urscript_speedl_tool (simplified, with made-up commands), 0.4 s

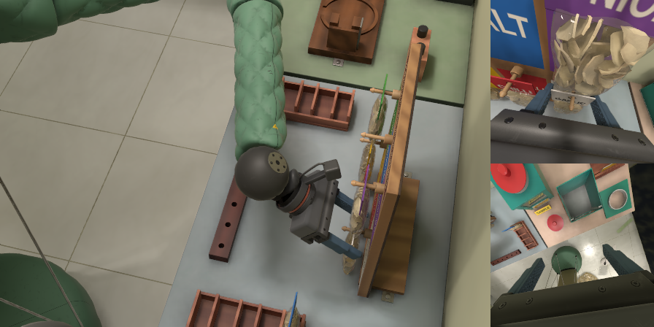R -149 723 172, 0 100 0, -43 0 -90, 110. L 184 1067 614, 78 59 -19, -24 0 -97, 69. Base. Camera 1950, 0 81 58, 100 1 0

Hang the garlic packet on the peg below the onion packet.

right: speedl(in_tool([0.000, 0.000, 0.000, 0.00, 0.00, 0.00]), a=5)
right: rq_move(0)
left: speedl(in_tool([-0.001, 0.000, 0.001, 0.00, 0.00, 0.00]), a=5)
left: rq_move(57)
set_base([0.000, 0.000, 0.000])
